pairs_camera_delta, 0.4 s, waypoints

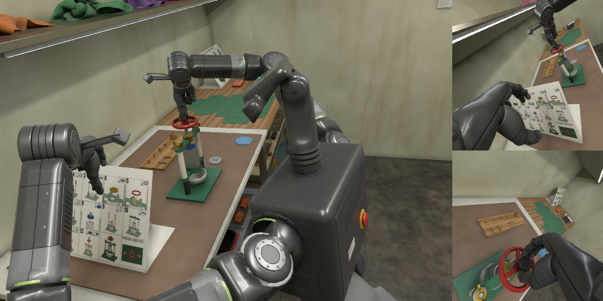R -156 -134 1137, 11 87 48, -16 -46 87, 27, tips 15 25 125, 24 67 125, 7 67 125, -10 41 58, -22 41 52. L -283 55 693, 2 70 71, 29 68 -68, 66, tips 15 -6 124, 24 -87 125, 7 -88 125, -10 -41 66, -21 -39 60. Base. Camera 736, -10 -87 -48

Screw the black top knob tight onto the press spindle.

R: position x=+1 y=+0 z=+1 rotation rx=-4.9 ry=-36.3 rz=-20.1 grip=+6 thumb thumb_x=+1 thumb_y=-3 thumb_z=-1 index index_x=+0 index_y=+3 index_z=+0 middle middle_x=+0 middle_y=+5 middle_z=+0 ring ring_x=+0 ring_y=+0 ring_z=+0 little little_x=+0 little_y=+0 little_z=+0 | L: position x=+2 y=-1 z=+1 rotation rx=-0.1 ry=+0.0 rz=+0.0 grip=-1 thumb thumb_x=+0 thumb_y=+0 thumb_z=+0 index index_x=+0 index_y=+0 index_z=+0 middle middle_x=+0 middle_y=+0 middle_z=+0 ring ring_x=+0 ring_y=+0 ring_z=+0 little little_x=+0 little_y=+0 little_z=+0 | base forward=+0 left=+0 turn_left=+0.0
